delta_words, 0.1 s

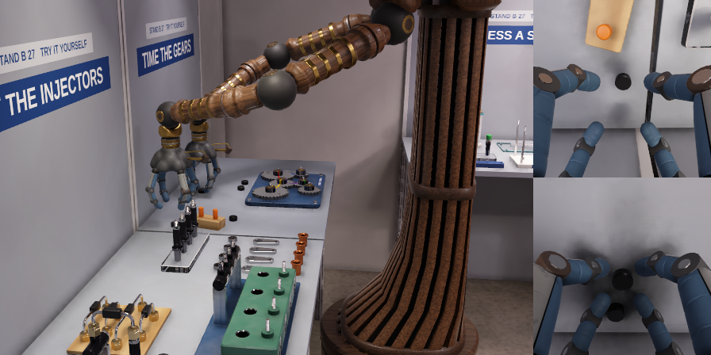R -250 716 2279, 1 100 0, -80 1 -60, 49, tips 0 -34 179, 34 0 179, 0 35 179, -34 0 179. L -304 654 1924, 0 100 0, 59 0 -81, 78, tips 0 49 179, 49 0 179, 0 -49 179, -49 0 179. Base. Camera 742, 0 29 96, 100 0 0

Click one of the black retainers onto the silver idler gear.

R right 1 down 8 tipaway 0 close 22t500512500i487500500m500487500r513500500 L up 1 close 1t500500500i500500500m500500500r500500500 B500500500
